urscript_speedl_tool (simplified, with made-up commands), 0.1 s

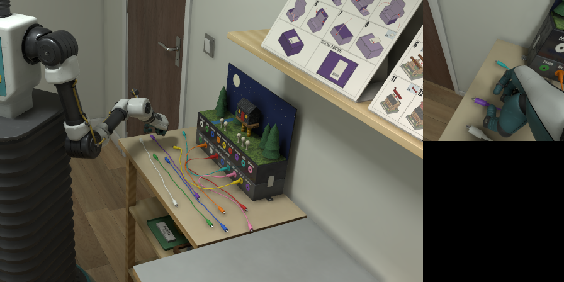R -157 1024 1954, -21 90 38, 88 0 47, 11, tips 17 29 106, 18 65 107, 6 44 74, -10 40 66, -21 39 59. Base. Camera 1067, 4 47 88, 100 -8 0

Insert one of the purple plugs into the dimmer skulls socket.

speedl(in_tool([0.002, -0.002, 0.041, 0.00, 0.00, 0.00]), a=5)
rq_move(225)
set_thumb([0.000, 0.000, 0.000])
set_index([0.000, 0.000, 0.000])
set_middle([0.000, 0.000, 0.000])
set_ring([0.000, 0.000, 0.000])
set_little([0.000, 0.000, 0.000])
set_base([0.000, 0.000, 0.00])
